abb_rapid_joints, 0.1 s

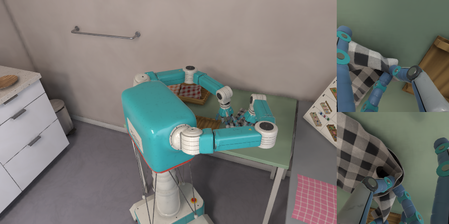R joints 82 45 -75 86 96 -77 -131, 510 -138 52, -4 17 -98, -99 -14 1, 0, tips 0 -4 122, 76 0 122, 0 6 121, -75 0 122. L joints 86 17 -72 88 78 -86 104, 427 -49 56, 9 -8 -99, -95 -30 -6, 0, tips 0 2 121, 75 0 122, 0 -10 121, -75 0 122. Torso joints 373. Base. Camera -340 -948 1095, 31 72 -62, 88 -46 -9
T_ROB_R: MoveAbsJ [81.7,44.7,-75.2,86.3,95.7,-77.1,-131.0], vmax, fine, tool0;
T_ROB_R: g_MoveTo 0.0;
T_ROB_R: Set_thumb [0.0,-3.8,122.0];
T_ROB_R: Set_index [75.6,0.0,121.8];
T_ROB_R: Set_middle [0.0,6.3,120.6];
T_ROB_R: Set_ring [-75.1,0.0,122.4];
T_ROB_L: MoveAbsJ [85.6,17.0,-71.5,88.0,77.9,-86.1,104.0], vmax, fine, tool0;
T_ROB_L: g_MoveTo 0.0;
T_ROB_L: Set_thumb [0.0,1.8,121.5];
T_ROB_L: Set_index [75.4,0.0,122.0];
T_ROB_L: Set_middle [0.0,-10.2,121.1];
T_ROB_L: Set_ring [-75.2,0.0,121.8];
Set_torso [373.0];
Set_base [0.0,0.0,0.0];

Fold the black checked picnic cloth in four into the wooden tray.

T_ROB_R: MoveAbsJ [81.7,44.9,-75.2,86.6,95.7,-77.1,-131.2], vmax, fine, tool0;
T_ROB_R: Set_thumb [0.0,12.2,110.6];
T_ROB_R: Set_index [75.0,0.0,121.4];
T_ROB_R: Set_middle [0.0,-13.7,106.6];
T_ROB_R: Set_ring [-75.2,0.0,122.3];
T_ROB_L: MoveAbsJ [85.8,16.8,-71.6,87.9,77.9,-86.3,104.2], vmax, fine, tool0;
T_ROB_L: Set_thumb [0.0,-15.7,107.9];
T_ROB_L: Set_index [75.5,0.0,121.4];
T_ROB_L: Set_middle [0.0,16.9,101.6];
T_ROB_L: Set_ring [-76.2,0.0,121.6];
Set_base [-0.2,0.0,0.0];
